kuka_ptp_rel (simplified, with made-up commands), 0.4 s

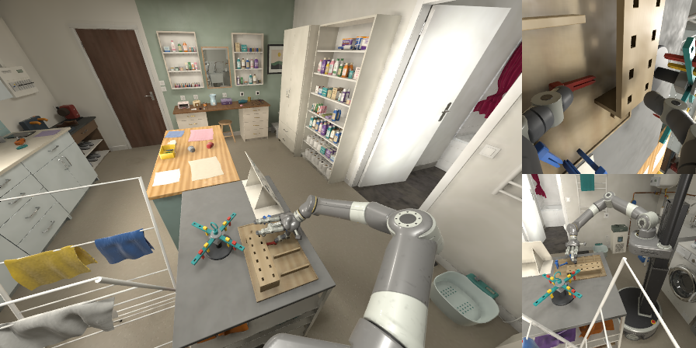R joints 37 73 56 92 -29 61 -119, 578 193 940, -25 69 -68, -23 64 73, 79, tips 0 -52 176, 30 123 158, 0 50 178, -30 125 157. Torso joints 852. Base. Camera 26 169 1738, 80 12 -58, 14 -99 0

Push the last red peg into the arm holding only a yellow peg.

PTP_REL {A1 0.84, A2 -2.12, A3 1.15, A4 0.72, A5 0.44, A6 1.49, A7 0.25}
GRIP(88.9)
